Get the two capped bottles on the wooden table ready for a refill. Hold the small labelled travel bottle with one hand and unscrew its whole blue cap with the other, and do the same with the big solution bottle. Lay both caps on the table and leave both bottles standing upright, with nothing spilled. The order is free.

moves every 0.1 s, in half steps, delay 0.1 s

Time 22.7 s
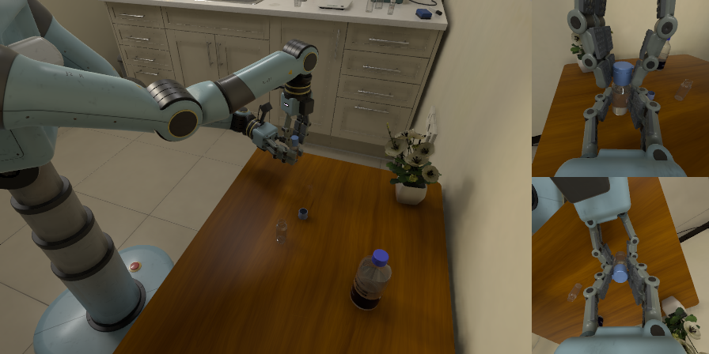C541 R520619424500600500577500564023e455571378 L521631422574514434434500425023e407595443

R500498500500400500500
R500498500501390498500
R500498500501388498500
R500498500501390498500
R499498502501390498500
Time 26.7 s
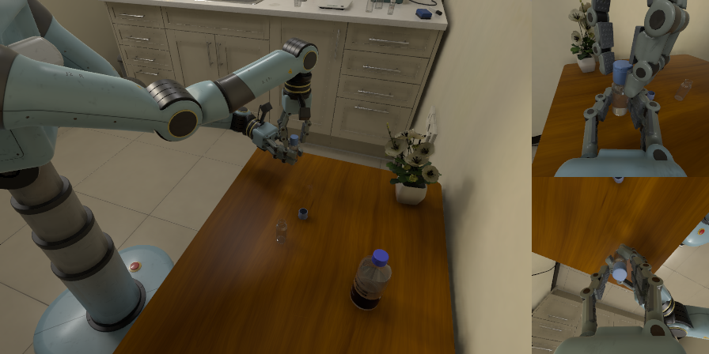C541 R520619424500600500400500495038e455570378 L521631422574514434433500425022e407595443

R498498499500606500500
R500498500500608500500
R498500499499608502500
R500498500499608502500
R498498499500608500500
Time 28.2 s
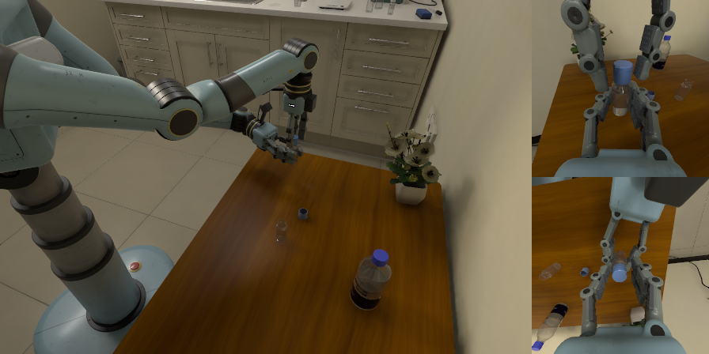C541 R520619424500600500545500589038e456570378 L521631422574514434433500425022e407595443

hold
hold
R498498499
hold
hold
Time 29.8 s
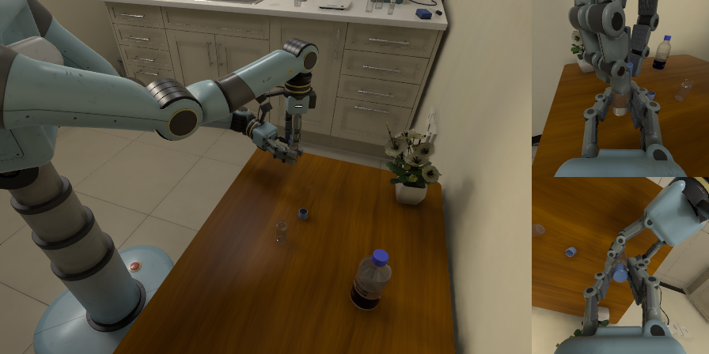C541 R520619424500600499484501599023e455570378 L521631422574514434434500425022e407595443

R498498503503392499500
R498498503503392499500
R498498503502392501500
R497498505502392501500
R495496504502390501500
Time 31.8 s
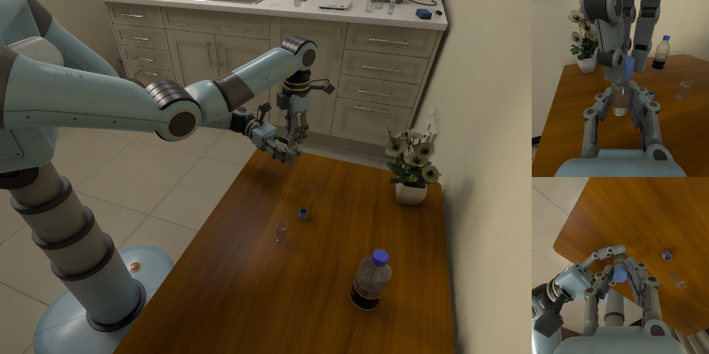C541 R520617424501600500539500408023e455571378 L521631422574514434433500426022e406595443

hold
hold
hold
hold
hold
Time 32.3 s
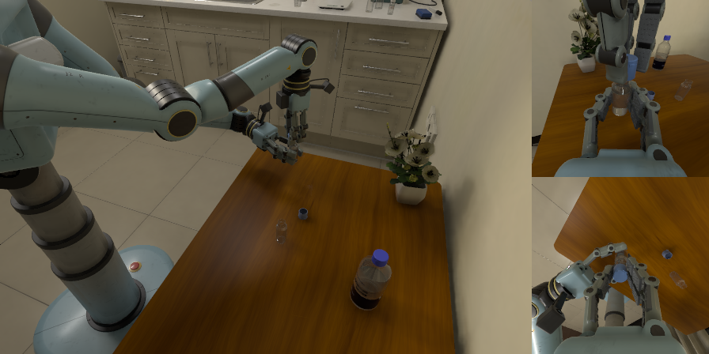C541 R519616424500600500539500408023e455571378 L521631422574514434433500425022e407595443

L498498499
hold
hold
hold
R500484500
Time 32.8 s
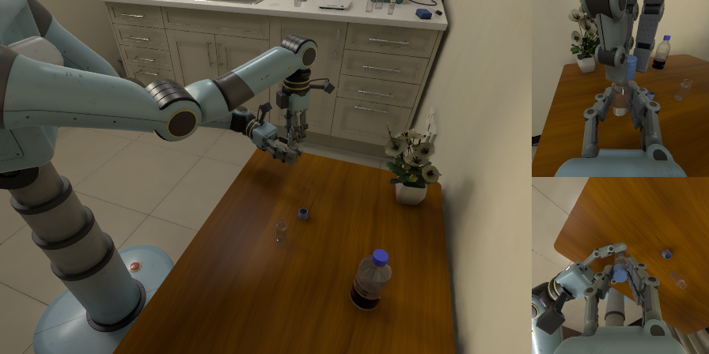C541 R519616424500600500539500408023e455571378 L521631422574514434433500425022e406595443

R499468497500504500500
R501464478500514500500
R501476454500524500500
R499502433500538500500 L500498500
R492528424499552502500
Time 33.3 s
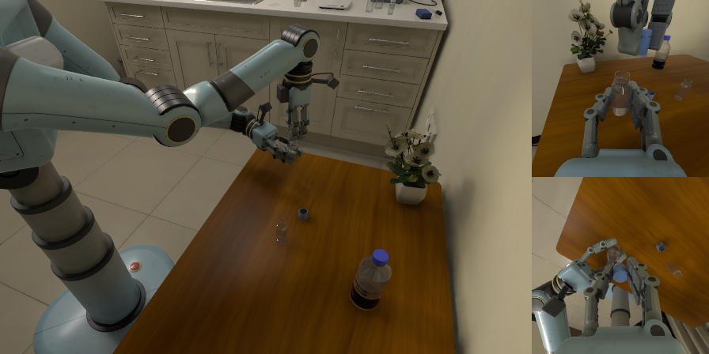C541 R519610418501600501527500404023e454573377 L521631422574514434433500425022e407595443

R480564438499564502500
R470594460499572502500
R463610472499576502500
R463608477499576502500
R470604480500568500500
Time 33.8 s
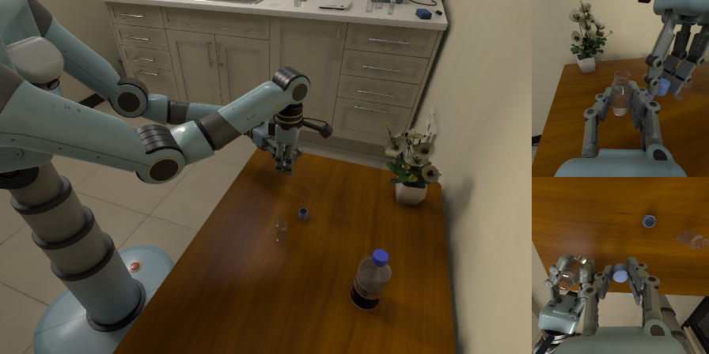C541 R513631405500600500465500406023e446589368 L521631422574514434433500425022e407595443

R477598484498556499500
R487578490498536499500
R493556496500520500500
R498534499
R498522499
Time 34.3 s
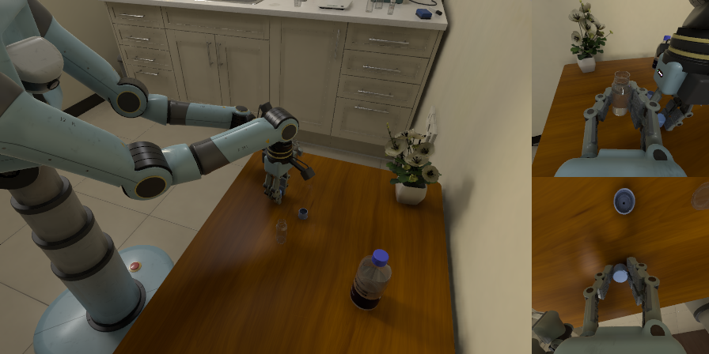C541 R509652403500600500434499425023e439596364 L521631422574514434433500425022e406595443

hold
R498506499
hold
hold
R498504499500500500524
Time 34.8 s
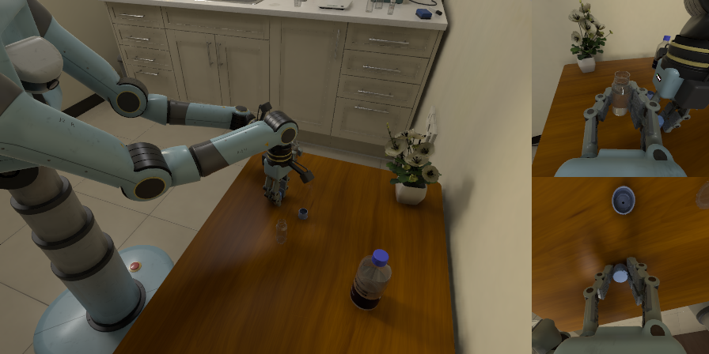C541 R509653403500600500434500425023e439596364 L521631422574514434433500425022e407595443

R498500499
hold
R500492500
R499478502
R501456503500504500500
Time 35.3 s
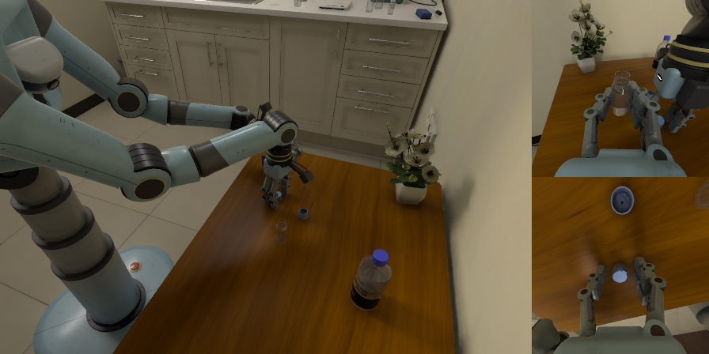C541 R509653403500600500434500425048e439597363 L521631422574514434433500425022e407595443

R504422509508534498500
R510394519516568495500
R515386534524592498500
R523392545530604501500
R525398553533606507500
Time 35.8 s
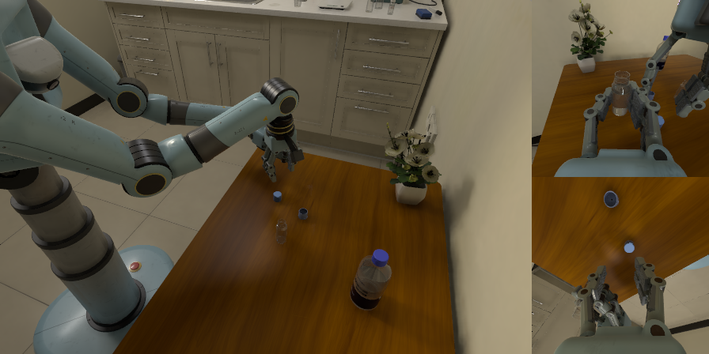C541 R511630408506599512406510469048e439596365 L521631422574514434433500425022e407595443

R527404554534598510500
R524432551529576510500
R521466544520554509500
R517506535512534507500
R511532525508518502500
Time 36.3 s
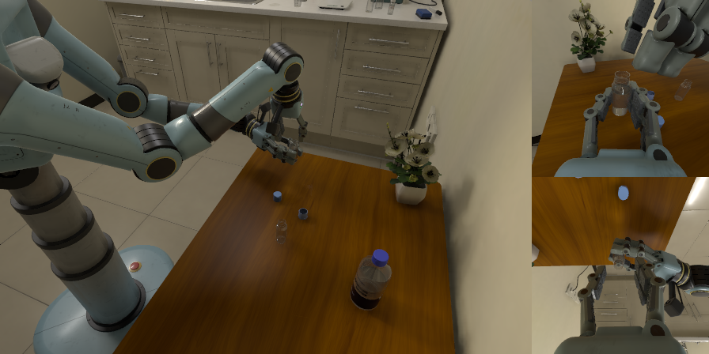C541 R518613421514595529408502540048e444589370 L521631422574514434433500425022e406595443

R505536515504508500500
R503524506
R501512503
hold
hold
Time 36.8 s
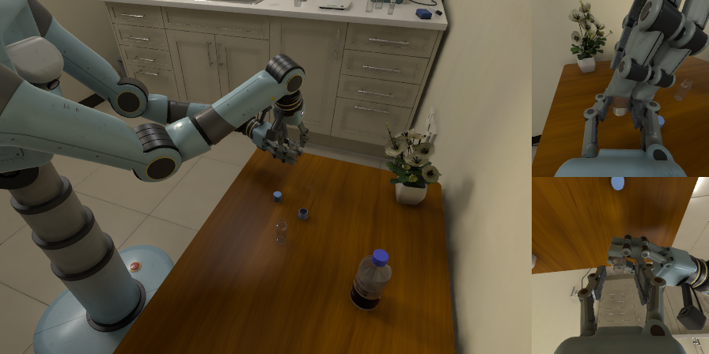C541 R519619424515594530411500545048e444590370 L521631422574514434433500425022e406595443

hold
hold
R500498500500500500460
R500498500500500500460
R498498499500500500460
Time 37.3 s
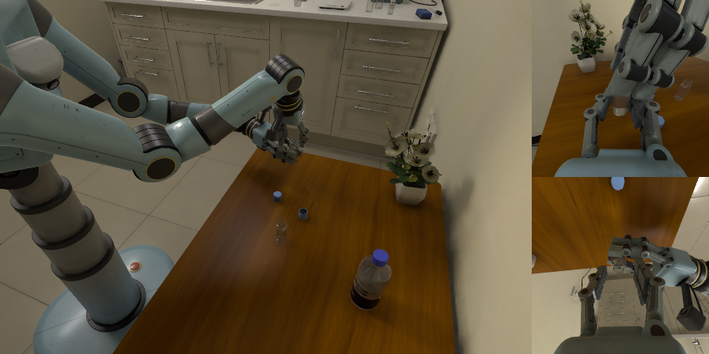C541 R519619424515594530411500545040e444590370 L521631422574514434433500425022e407595443

R498500499500500500465
hold
hold
hold
hold
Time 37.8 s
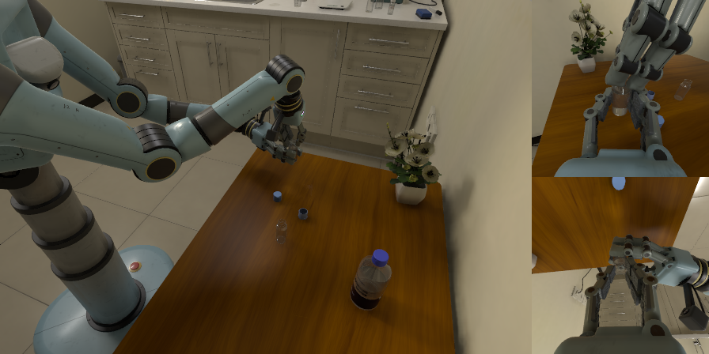C541 R520619424516594530411500545017e444590370 L521631422574514434433500425022e406595443

L501498498500500500540
L501498498500500500540
L501500498500500500540
L500500500500500500540
L500498500500500500536
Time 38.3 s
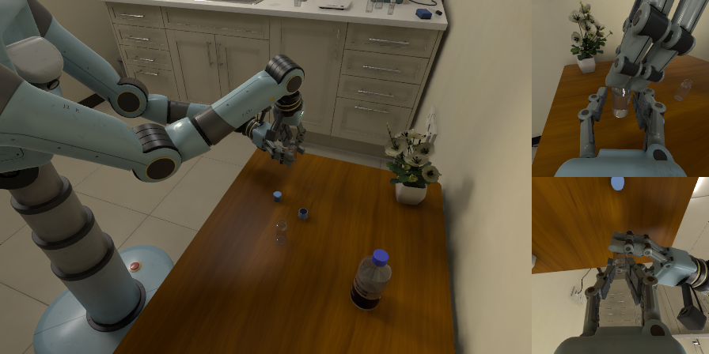C541 R519619424515594530411500545017e444590370 L521631422574514434433500425058e407595443

hold
hold
hold
R504498493
R511498481
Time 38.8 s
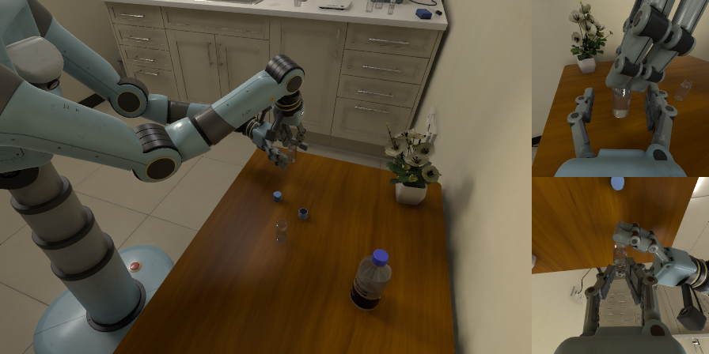C541 R519619424515594530411500545017e444590370 L521631422574514434433500425080e407595443

R522500457500504500500
R534502432500512500500
R535504414500520500500
R528506403500524500500
R520508396500528500500
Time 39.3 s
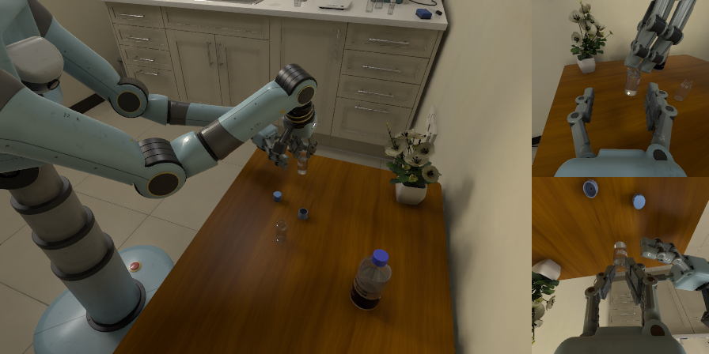C541 R527620405519594528417500556017e448594357 L521631422574514434433500425080e407595443

R515510396500530500500
R511512396499532502500
R509512395499534502500
R503512394498536499500
R493512395498536499500
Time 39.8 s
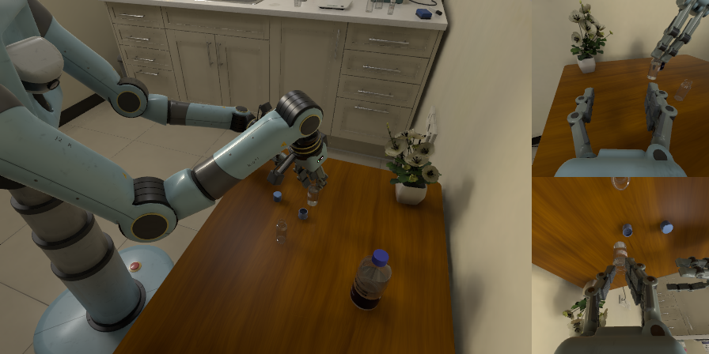C541 R530623380526594523435500576017e447599341 L521631422574514434433500425080e407595443

R480512397499536502500
R469514400499538502500
R460514404500538500500
R448512409500536500500
R438512414499534502500
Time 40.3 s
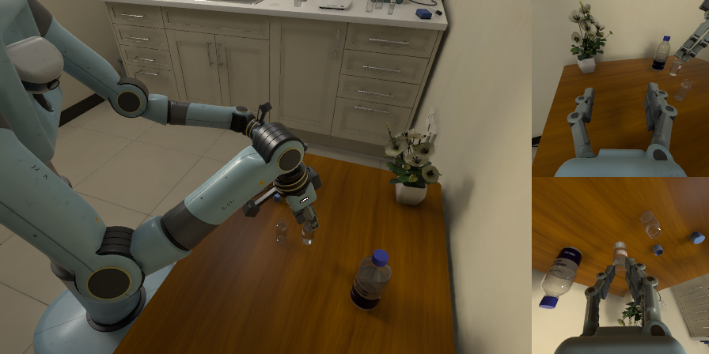C541 R522626354533594512465500594017e439605317 L521631422574514434433500425080e407595443

R433512420499534502500
R428512425499532502500
R425514425499530502500
R429518427499528502500
R435526436501524503500
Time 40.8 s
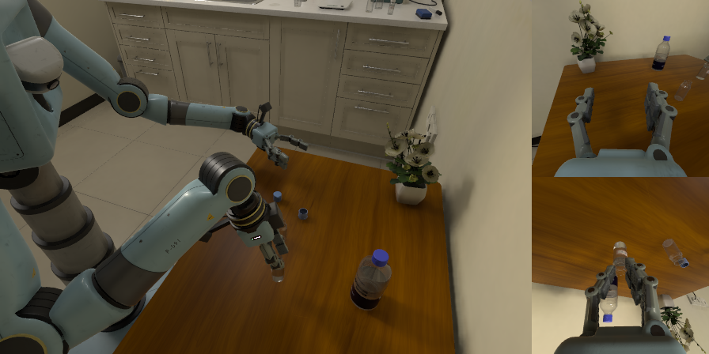C541 R502630331535594501496500600017e421600284 L521631422574514434433500425080e407595443

R451534454501516503500
R474540476499510502500
R492536491499506502500
R499526497
R498514499
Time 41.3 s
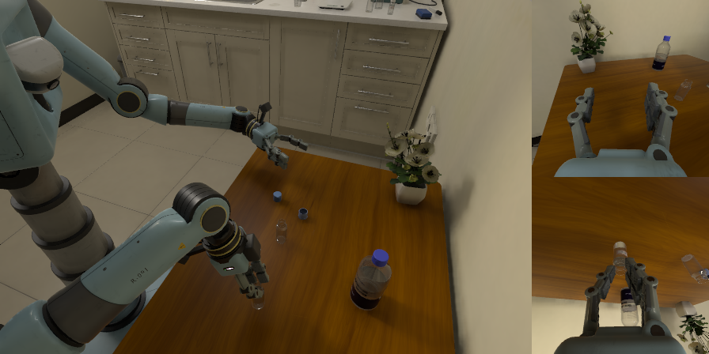C541 R495638325534594498505500600017e415596276 L521631422574514434433500425080e407595443

hold
R500506500
hold
hold
R500502500500500500540
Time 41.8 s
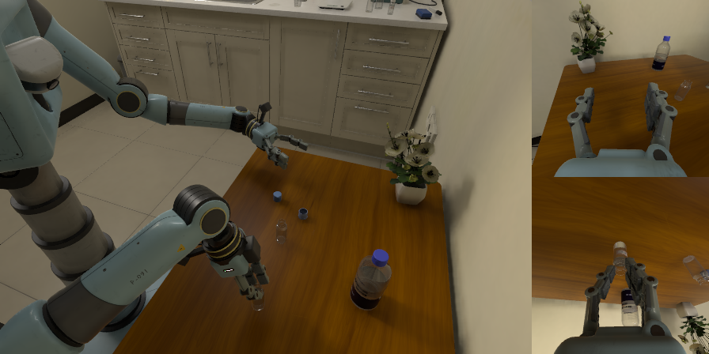C541 R495639325534594498505500600017e414597277 L521631422574514434433500425080e407595443

R500500500500500500540
R500500500500500500540
R500494500500500500535
R496480500
R497460501503504499500
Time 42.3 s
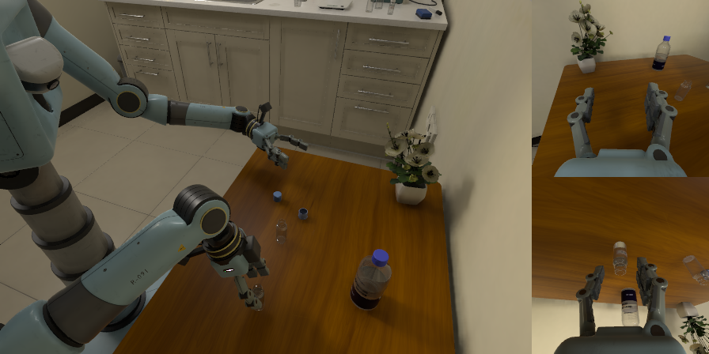C541 R495637325534594498505500600062e415596276 L521631422574514434433500425080e407595443

R512440502512530500500
R535426504522560501500
R560436504530586503500
R577456507535598504500
R581468507536602502500
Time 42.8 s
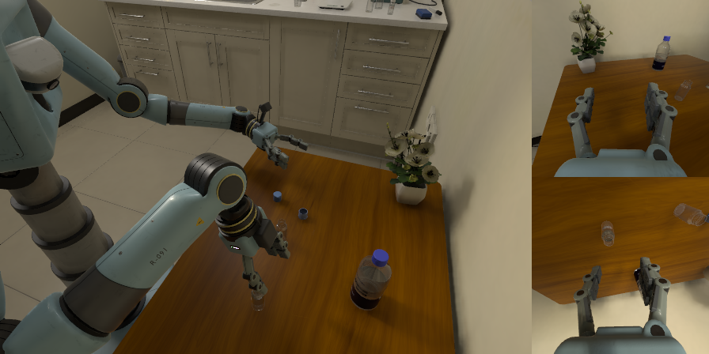C541 R504623325533595499551483585062e426591274 L521631422574514434433500425080e407595443

R577470507534604501500
R574472507534604501500
R572472506533604503500
R575472506533604503500
R577472507531606502500
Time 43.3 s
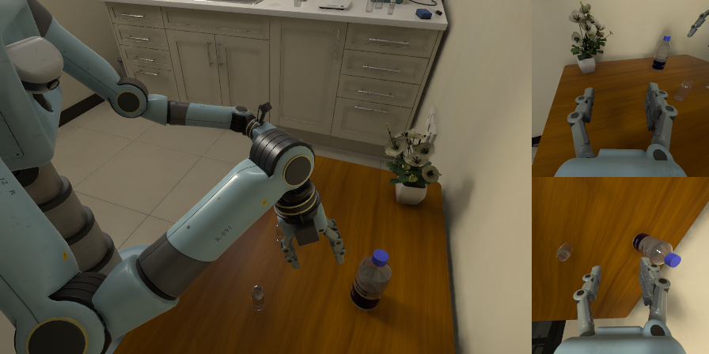C541 R526615327529596500595471490062e445593293 L521631422574514434434500425080e406595443

R579472506530604501500
R579470506528598500500
R570472506523580499500
R557478505516558500500
R539484504510538499500
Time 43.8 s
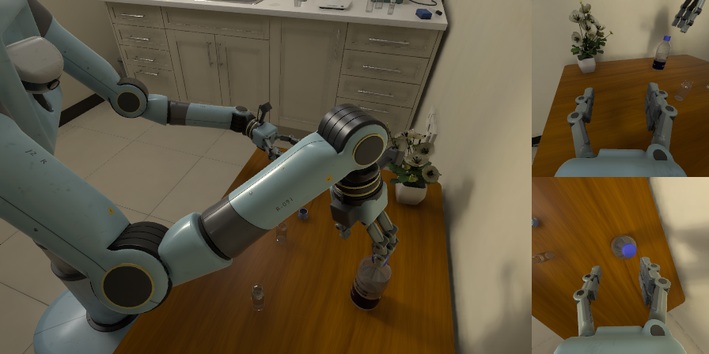C541 R544608328527596500562483423062e458588305 L521631422574514434434500425080e406595443

R526490503505522498500
hold
R503498499501502498500
hold
hold
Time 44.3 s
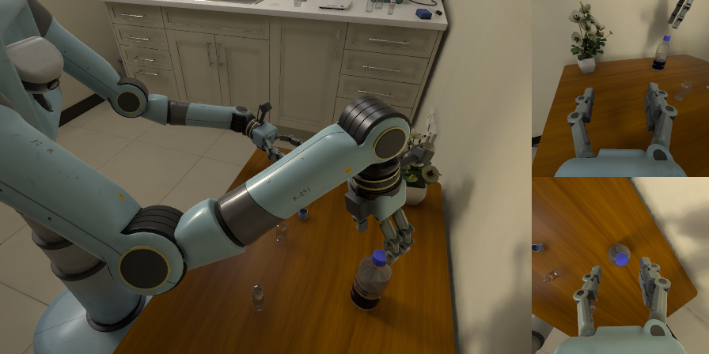C541 R548607329527596501550486414062e462584309 L521631422574514434433500425080e407595443

R510502499498500503500
R517508498499500511500
R519526499500500525500
R517542498499500534500
R509546500498500531500
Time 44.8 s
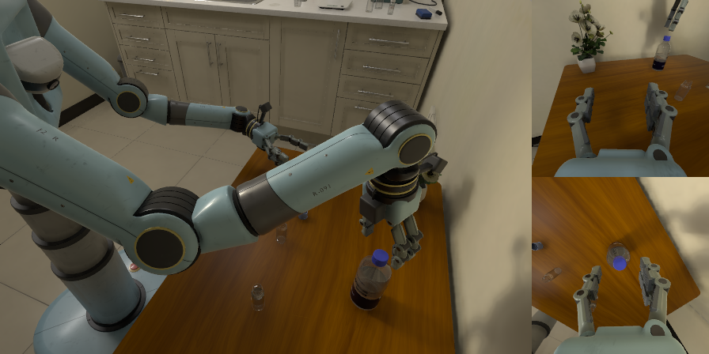C541 R552612328511599500552494414062e470577316 L521631422574514434434500425080e406595443

R499540502499500522500
R496528500500500512500
R498516499
R500506500
R500502500498500499500
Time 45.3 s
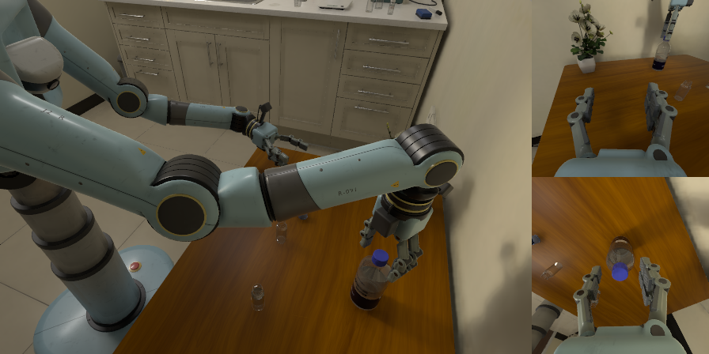C541 R552619328500600500552500415062e473572321 L521631422574514434433500425080e406595443

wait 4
R498498499
hold
hold
hold
R500498500500500500460 L500500500500500500524
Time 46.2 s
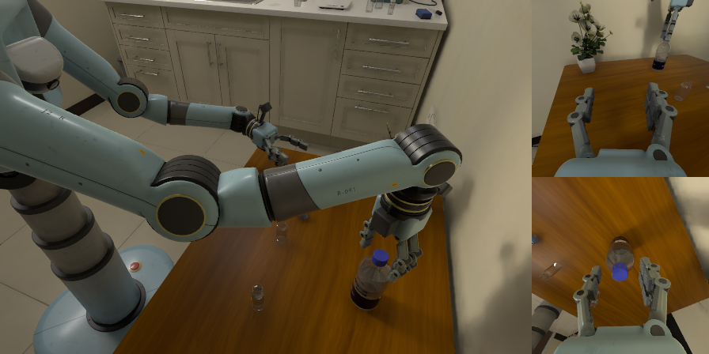C541 R552619328500600500552500415062e473572321 L521631422574514434433500425080e407595443

R500498500500500500460
R499498502500500500460
R497498501500500500460 L497498501
R498498499500500500465
hold
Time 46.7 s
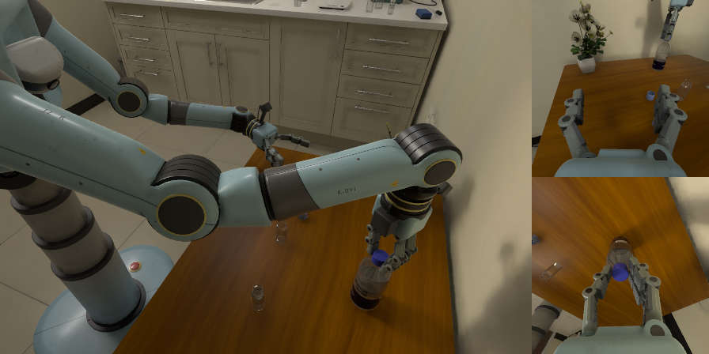C541 R552619328500600500552500415027e473572321 L521631422574514434433500425104e407595443

hold
hold
R500492500
R499478502
R494462515500496500500
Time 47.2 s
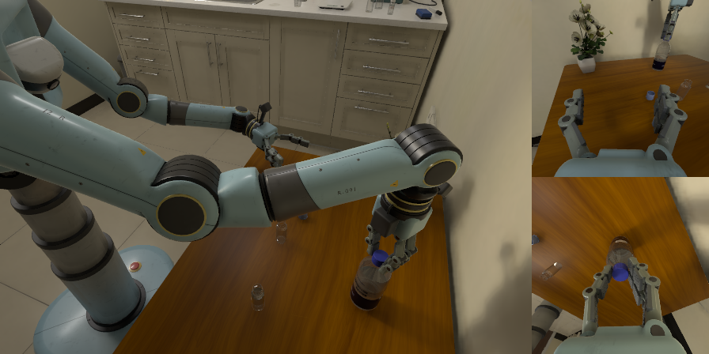C541 R552618328500600500552500415026e473572321 L521631422574514434433500425104e406595443

R486456536500488500500
R480464560500482500500
R475480580500476500500
R470494593502472501500
R470498598502468501500
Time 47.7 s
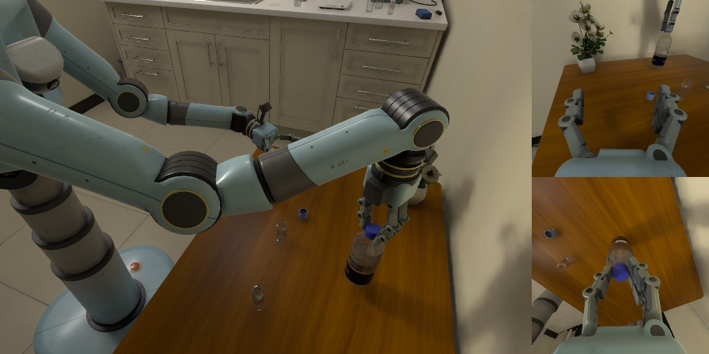C541 R549610339501600499562499421026e472574326 L521631422574514434433500425104e406595443

R469496595500466500500
R469496595500466500500
R469496595500464500500
R471496596502462501500
R471494596502462501500
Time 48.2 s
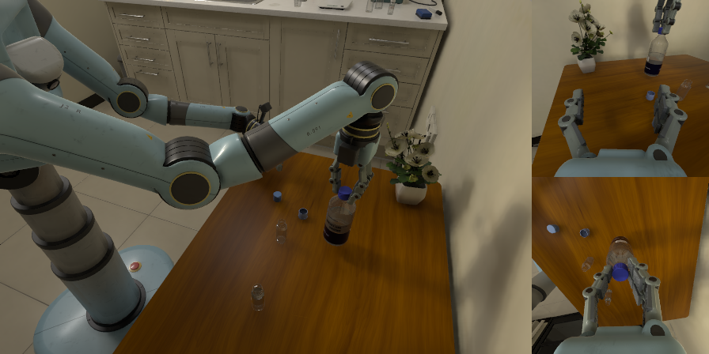C541 R540610368501600499585499447026e468578346 L521631422574514434433500425104e406595443

R470496593502464501500
R470496593500464500500
R469496595500464500500
R469494595501464498500
R469494595503466499500
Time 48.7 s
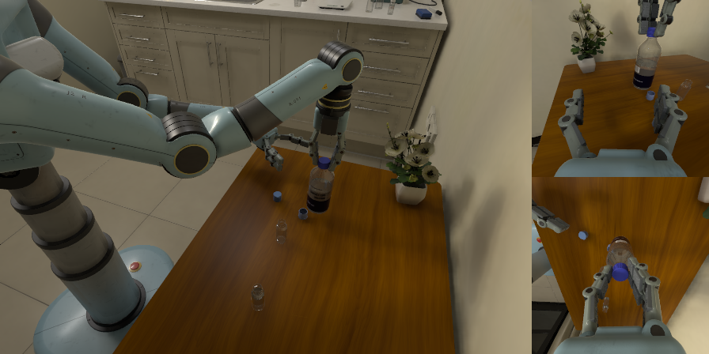C541 R534610390500600500597500475026e464576359 L521631422574514434433500425104e406595443

R467494594503470499500
R464496592500472500500
R462498584500476500500
R461496572500482500500
R468496553503488499500
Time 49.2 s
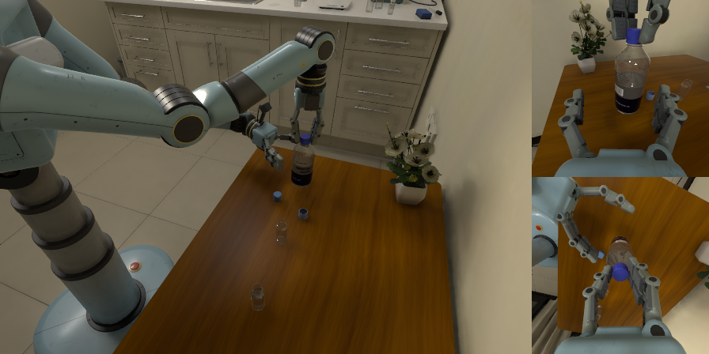C541 R525609415500600499600500503026e459570374 L521631422574514434433500425104e406595443

R478496536
R486498520
R493498508
hold
hold
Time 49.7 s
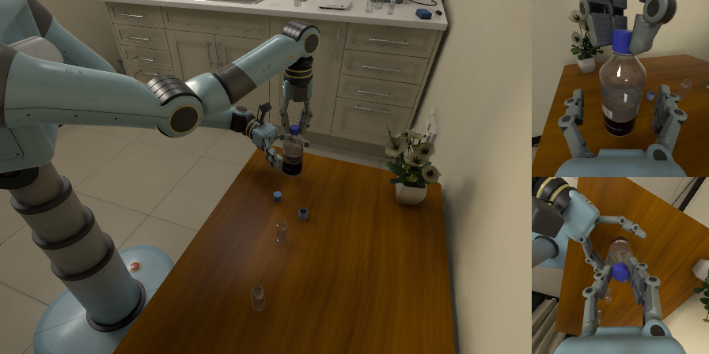C541 R520609424500600500600500508026e456569379 L521631422574514434433500425104e406595443

L500500496500500500460
L501500494500500500460
L501498494500500500460
L499496497500500500460
L498498499500500500460
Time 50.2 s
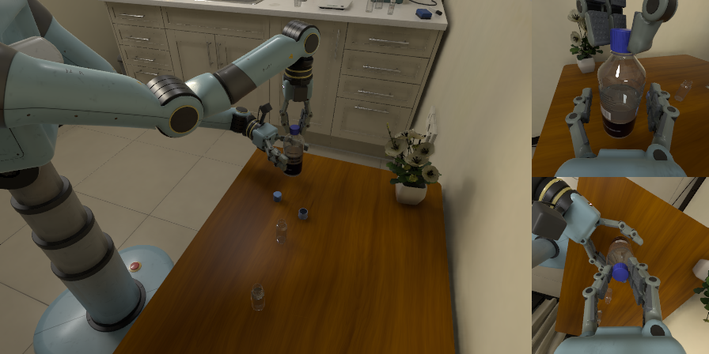C541 R520609424500600501600500508026e456569379 L521631421574514434433500425072e407595443

L500500500500500500460
L500500500500500500490
L498498499500500500490
L498498499500500500490
hold
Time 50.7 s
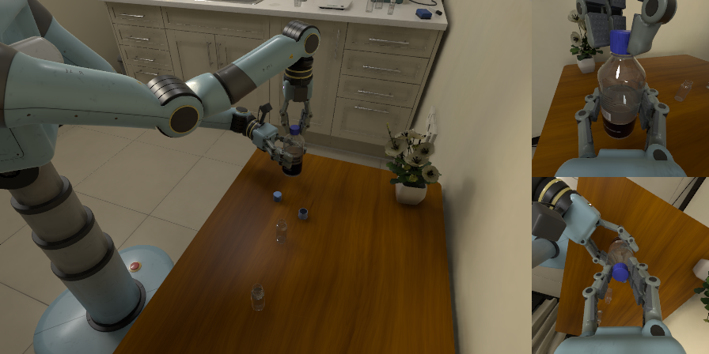C541 R520609424500600501600500508026e456569379 L521631421574514434434500425055e407595443

hold
hold
R500496500498474499500
R500496500498446499500
R500498500500416500500
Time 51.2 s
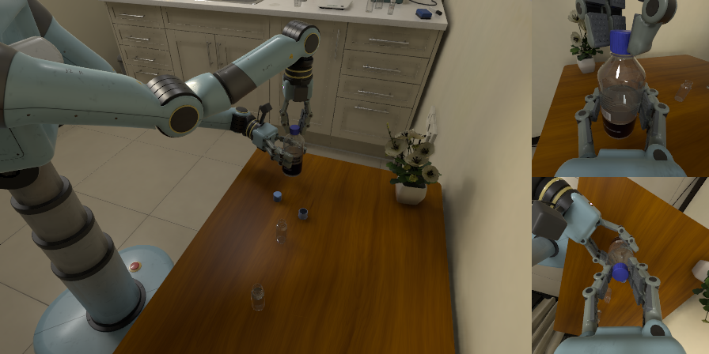C541 R520609424500600500599500514026e456569379 L522631421575514435434500425055e406595442

R500496500500396500500
R500496500501388498500
R500496500501386498500
R502496501501386498500
R502496501501386498500
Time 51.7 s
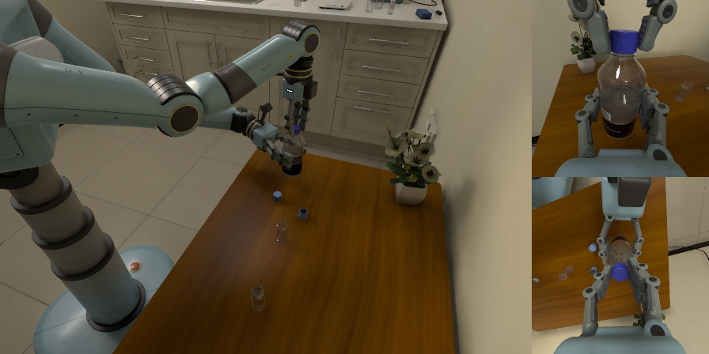C541 R520609424500600500550500587026e456569379 L522631421574514434434499425055e407595443

R501496503501386498500
R501496503501386498500 L497498498503502499500
R501496503501388498500
R502496504501388498500
R502496504501386498500
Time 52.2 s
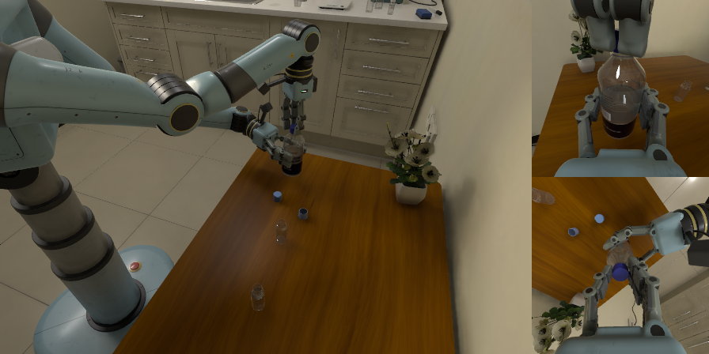C541 R520609424500600499442500582026e456568379 L521631422574514434433499425055e407595443

R500496504503386499500
R500496504504386498500
R500496504502386497500
R498496503501386498500
R498498503501388498500 L500500496
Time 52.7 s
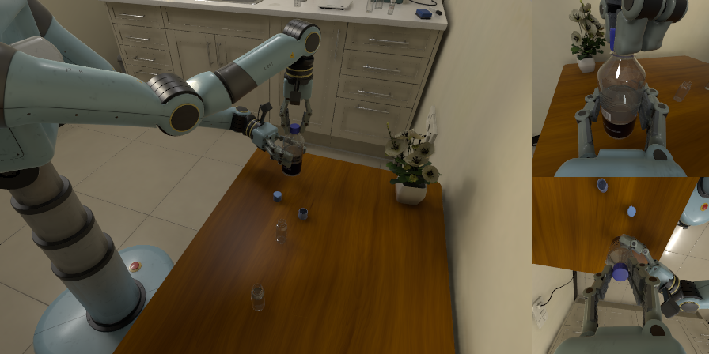C541 R520609424500600499400500491026e456568379 L521631422574513434433499425055e407595443

R498498503503388499500
R497496505503386499500
R497496505501386498500
R495496504501386498500
R496496502502386501500
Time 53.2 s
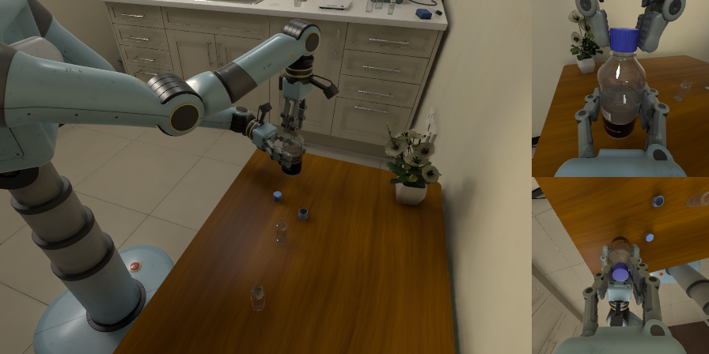C541 R520609424500600500447500415026e456568379 L521631422574513434433500425055e407595443

R497496501502390501500
R497496501500408500500
R496496502500430500500
R496496502500460500500
hold
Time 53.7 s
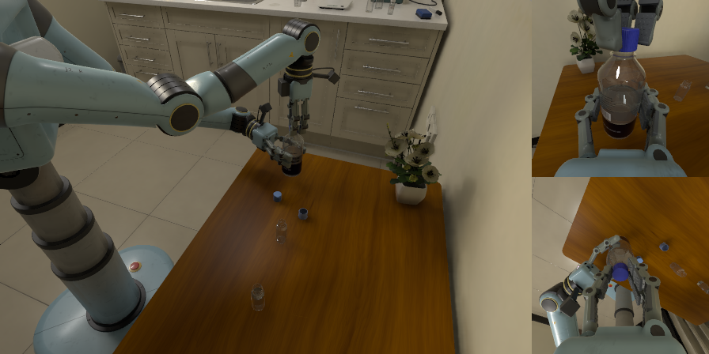C541 R520609424500600500536500407026e456568379 L521631421574513434433500426055e407595443

hold
hold
R497498501500502500514
R497498501500508500500
R497498501500528500500
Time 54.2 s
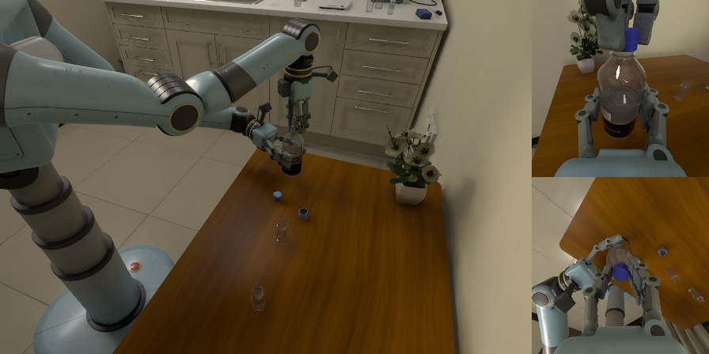C541 R520609424500600500538500408027e456568379 L521631421574513434433500426055e407595443

R498498499500552500500
R498498499500580500500
R500500500500600500500
R500500500500610500500
R500498500500614500500
